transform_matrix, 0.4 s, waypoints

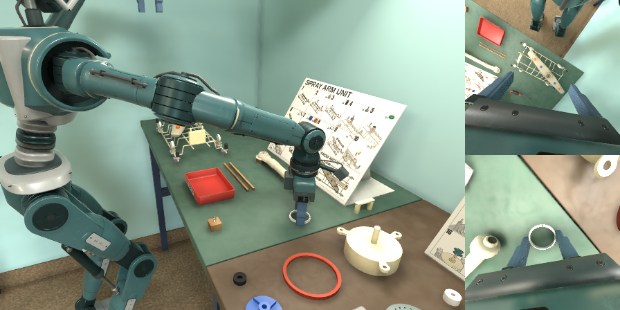R 407 -638 12, 1 -1 -100, -75 -67 0, 52. L 351 -27 493, 0 2 -100, -1 100 2, 110. Base. Camera -127 -1009 466, 58 70 -42, 77 -64 0
right matrix: 0.666 -0.746 0.006 0.407 -0.746 -0.666 -0.005 -0.638 0.008 -0.001 -1.000 0.012; gripper: 0.052
left matrix: -1.000 -0.013 -0.004 0.351 -0.013 1.000 0.017 -0.027 0.004 0.017 -1.000 0.493; gripper: 0.110
base: 0.000 0.000 0.000

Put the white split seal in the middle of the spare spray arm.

right matrix: 0.665 -0.747 0.005 0.407 -0.746 -0.665 -0.006 -0.638 0.008 0.000 -1.000 0.018; gripper: 0.042
